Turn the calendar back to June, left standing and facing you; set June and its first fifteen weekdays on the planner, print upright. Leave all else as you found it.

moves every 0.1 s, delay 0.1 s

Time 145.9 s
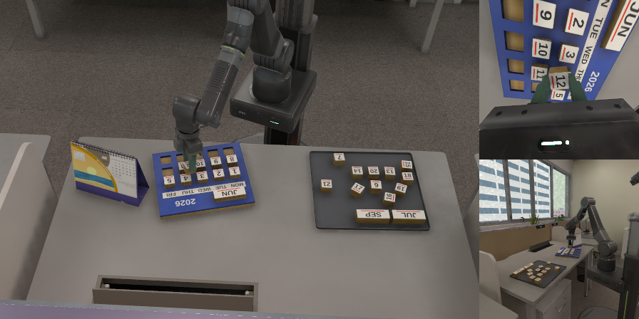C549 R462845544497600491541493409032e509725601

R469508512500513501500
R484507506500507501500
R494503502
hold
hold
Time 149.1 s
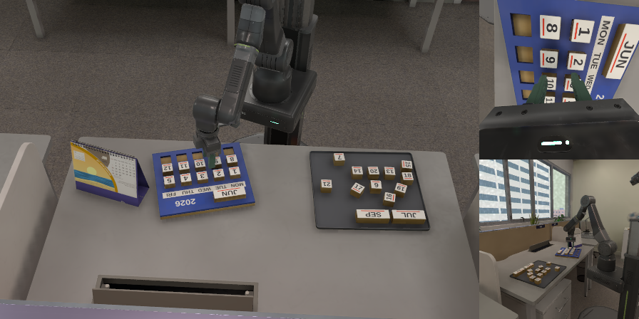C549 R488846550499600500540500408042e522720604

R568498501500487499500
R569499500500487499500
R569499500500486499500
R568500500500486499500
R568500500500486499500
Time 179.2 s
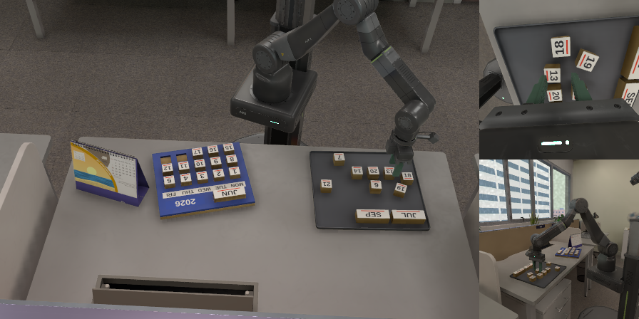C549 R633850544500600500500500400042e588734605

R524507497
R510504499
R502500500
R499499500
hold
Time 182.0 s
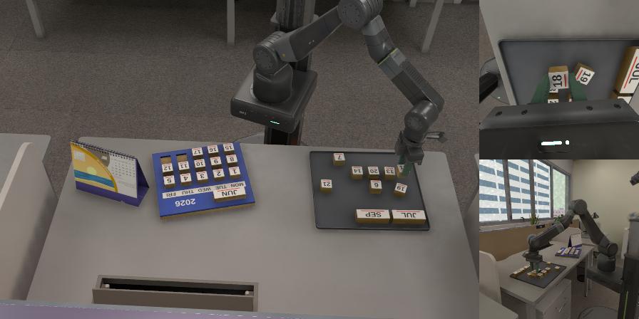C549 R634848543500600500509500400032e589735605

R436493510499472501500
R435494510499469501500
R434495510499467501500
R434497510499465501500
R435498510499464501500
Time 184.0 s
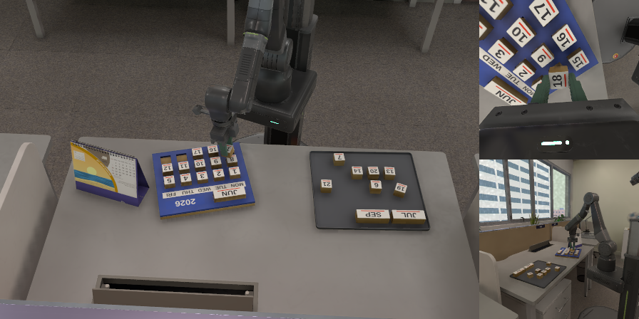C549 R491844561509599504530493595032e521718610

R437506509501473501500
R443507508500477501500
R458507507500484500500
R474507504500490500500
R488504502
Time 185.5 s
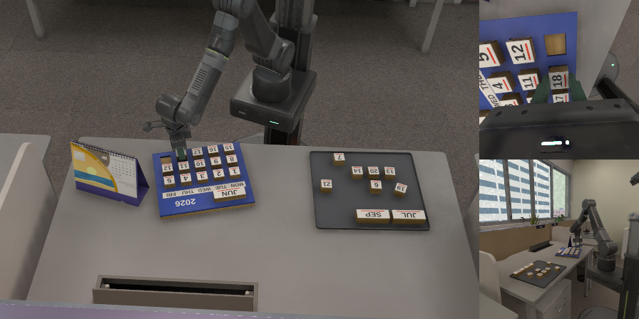C549 R457854564506599509481493598032e501728601

R500504499495500504500
R501507501491501506510
R501505501493500505505
R500502500498500502500
hold
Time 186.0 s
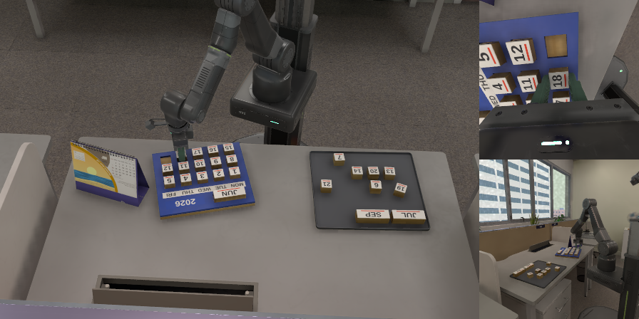C549 R457856564500600500481500598032e502726603

hold
R501499501
R501497501
R502490501
R507482500
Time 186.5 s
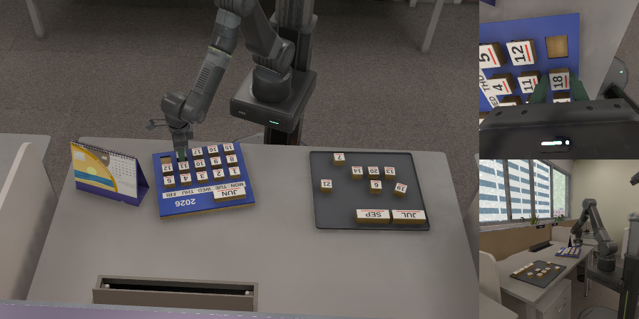C549 R456856564500600500482500598037e502726602

R527480495500502500500
R548483490500504500505
R560488486500505500500
R565493486500505500500
R566496486500506500500
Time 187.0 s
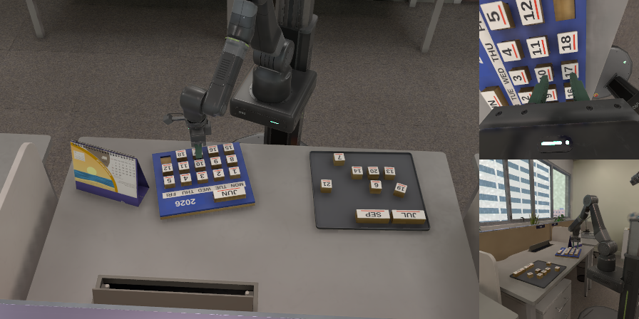C549 R475847561500600500486500599043e515720608

R567497486500506499500
R567497485499506499500
R566498485499507500500
R566499485500508499500
R566500486500508499500
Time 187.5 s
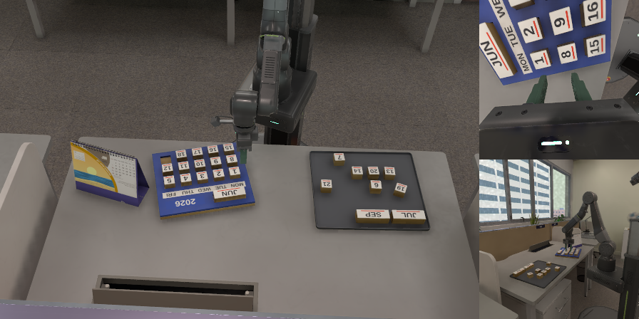C549 R511846553499600500498500600042e532717610

R566501486500507499500
R567501485500507499500
R567501485500508499500
R566501485500508499500
R566502485500508499500
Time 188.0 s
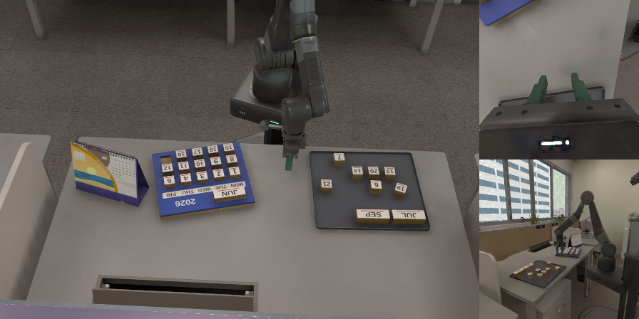C549 R552846546499600500514500599042e551719607

R566502485499508499500
R566502485500507499500
R566503485500507499500
R566504485500507499500
R566503485500507499500
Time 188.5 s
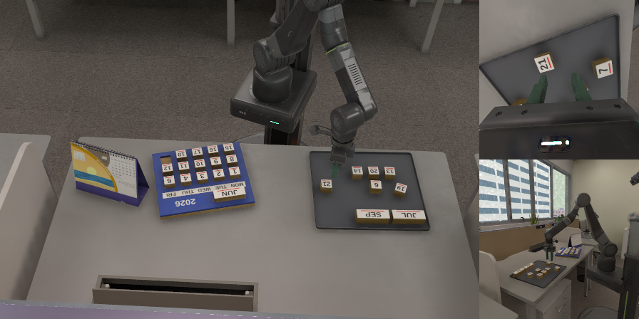C549 R585848540500600500527500596042e565724603

R566504485500506499500
R565505485499506500500
R562506486499505500500
R557507488500504499500
R542508491500503499500
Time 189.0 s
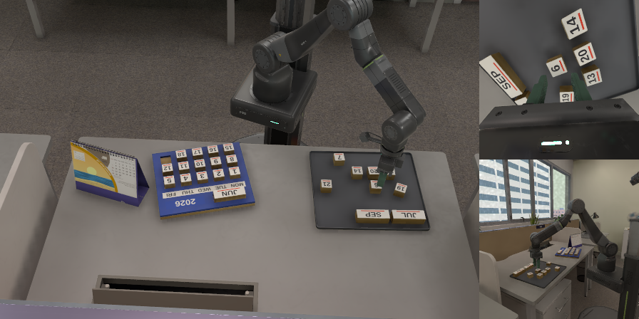C549 R621850533499600500538500593042e585736598

R525507494500502499500
R511504497
hold
hold
hold
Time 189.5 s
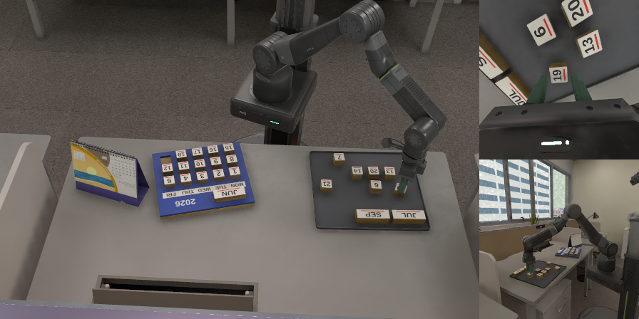C549 R634853530500600500541500591042e592744595

R499507501
R498514501
R498512500
R499506500500500500460
R500502501499500500460
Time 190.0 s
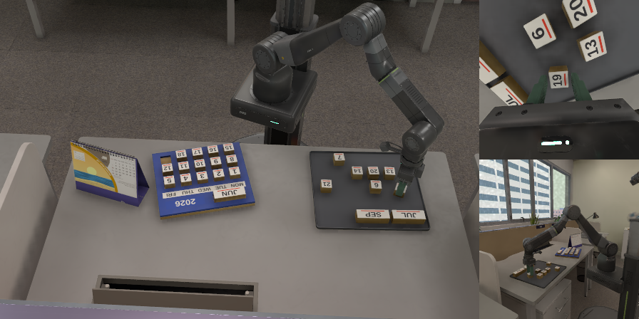C549 R634858530500600500541500591042e593746594

R500500501499500500460
hold
hold
R499499501500500500490
R499497501500500500490
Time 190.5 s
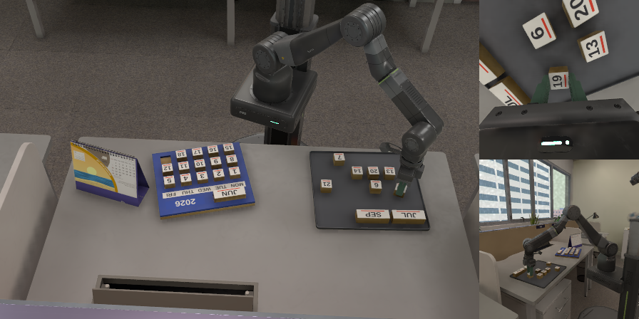C549 R634859530500600500541500591032e594746594

R499489501500500500490
R497479501
R481473504500499500500
R462473508500498500500
R445480512500497500500
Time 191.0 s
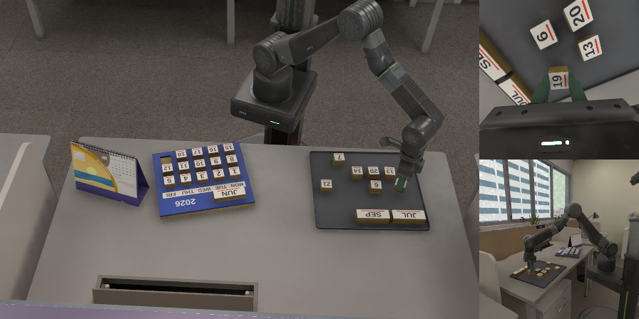C549 R628850531500600500540500592032e586737598

R437488514500495501500
R434493514500494502500
R433495514500494502500
R432496514500494502500
R432496514499494502500
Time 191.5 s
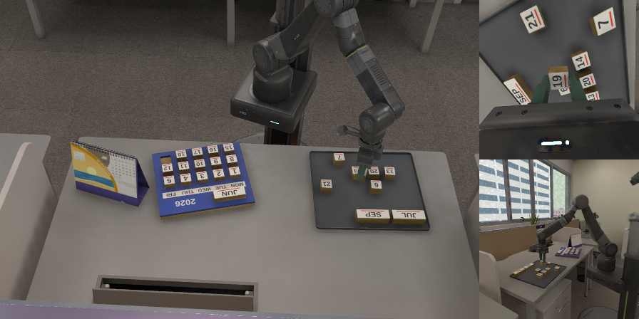C549 R597844536499600499532501595032e571726603

R433497514499494501500
R433497514499493501500
R433498513500493502500
R433498514500493502500
R433499514499493502500
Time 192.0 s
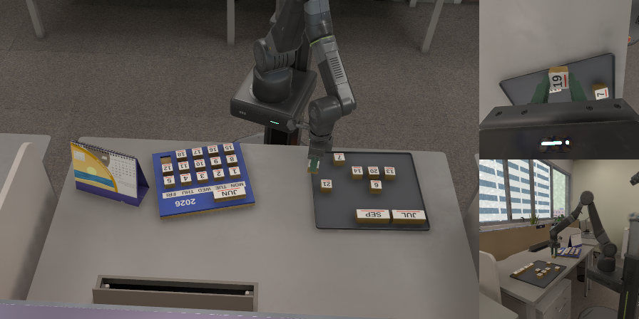C549 R560843543497600498519503598032e553719609

R432499514499493502500
R432499513499493502500
R432500513499493502500
R433500513499493502500
R433501514499493502500
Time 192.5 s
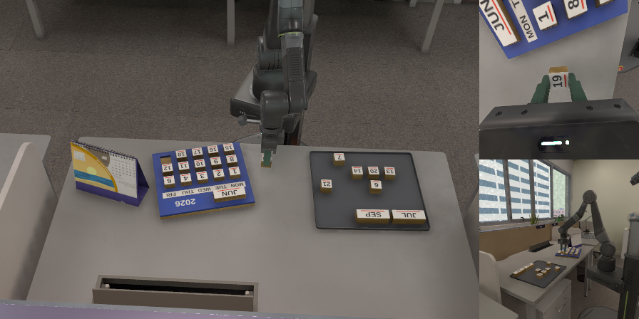C549 R523843549496600496506505600032e538716612

R433501514499493502500
R432502513499493502500
R432502513499493502500
R432502513500494501500
R433503513500494501500
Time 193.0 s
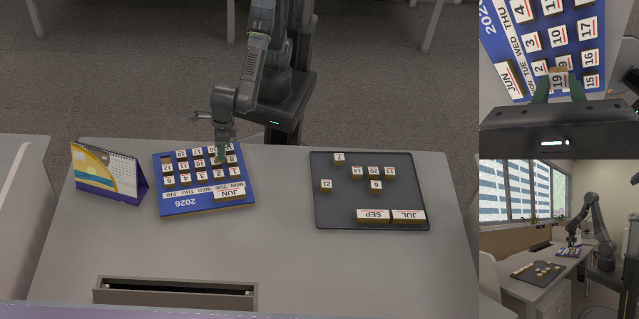C549 R486844555495600493492507599032e523717611

R433504513499495502500
R435506512499495502500
R441507511499496501500
R456508508500497501500
R473507505
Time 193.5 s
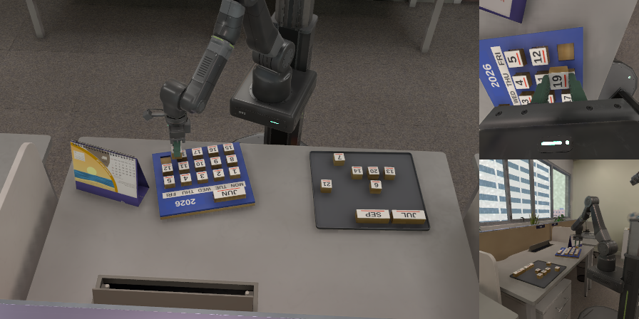C549 R450847561495599491483508598032e504723608

R488504502
R497501501
hold
hold
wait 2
R503499500
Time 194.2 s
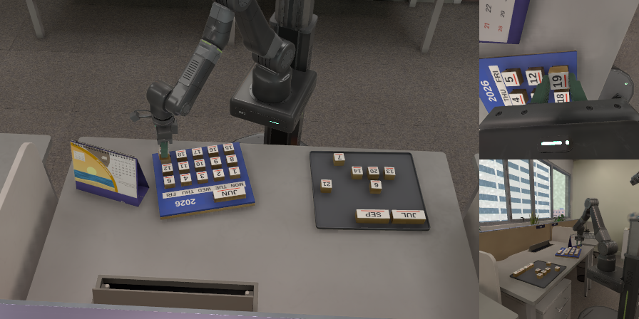C549 R443849562494599492481507598032e499725606

hold
hold
hold
R502507501
R502513501499499500500
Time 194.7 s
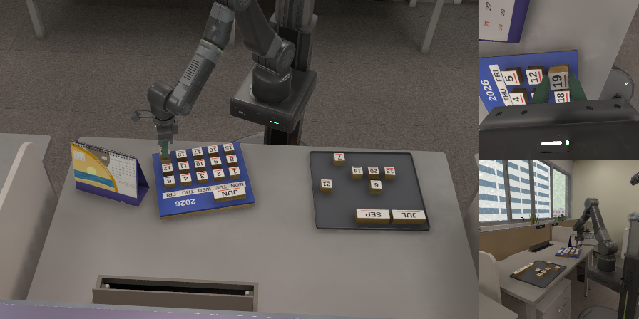C549 R443849562494599491481507598032e499725606

R502511501
R502506502500500500500
R502503503
R503501503501500500500
R502504502505500497500
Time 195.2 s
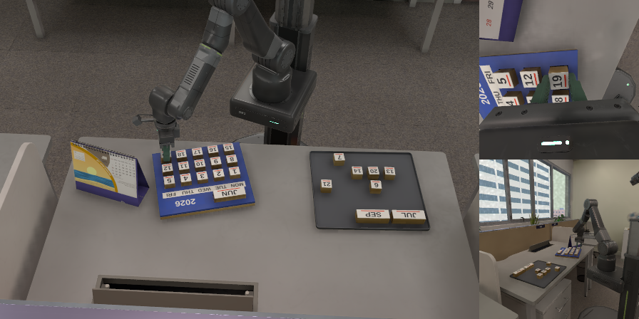C549 R444854562494599491481508598032e498727605

R501507500508500493510
R501506500507500494505
hold
R502501501
hold
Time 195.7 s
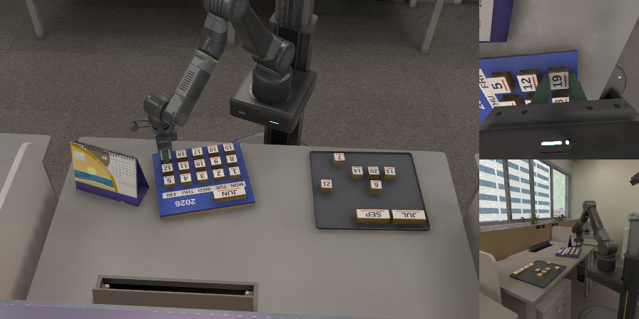C549 R444856562500600500481500598037e495730601

hold
R501498500
R501491500
R501481500500500500540
R504467498500500500540
R509456494500500500540
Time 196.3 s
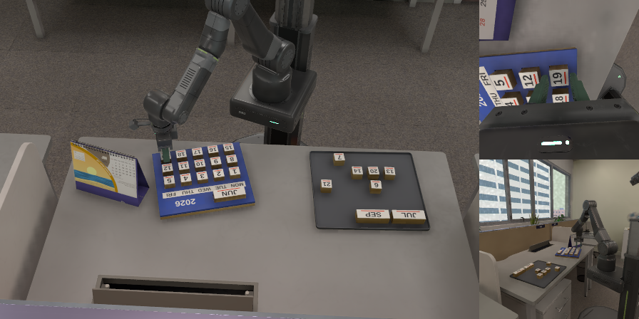C549 R444851562500600500481500598037e498727604

R515449489500500500540
R519447485500500500540
R524448481500500500537
R526451479
R526455480
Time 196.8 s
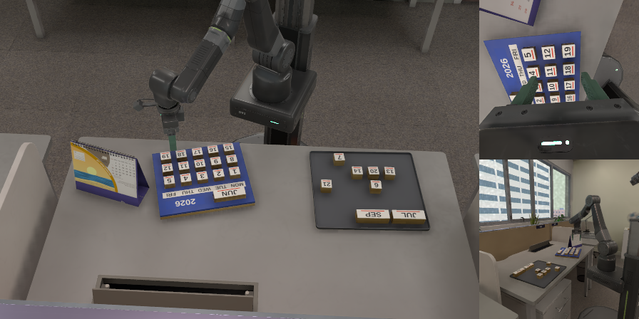C549 R453826555500600500481500598082e509720612

R524461482
R519472486
R512482491
R506491496
hold
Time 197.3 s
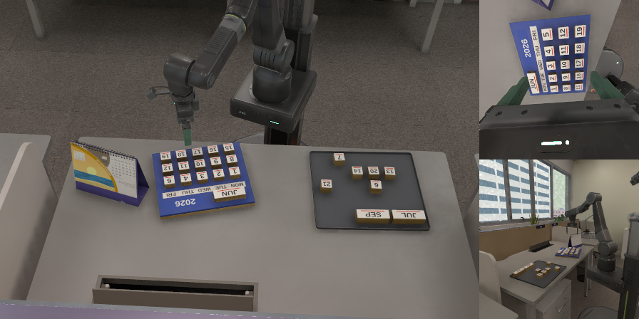C549 R464807546500600500481500598110e517716615

hold
hold
hold
hold
R500500501
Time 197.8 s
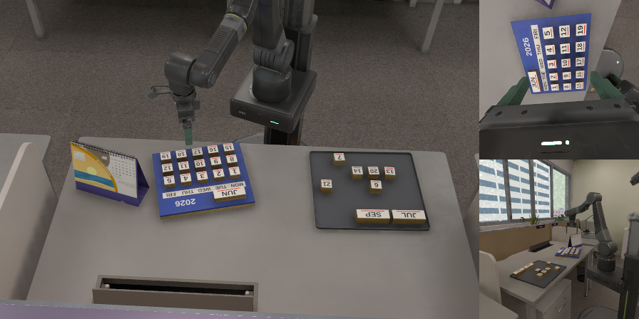C549 R465807546500600500481500598110e517716615

hold
hold
hold
hold
hold
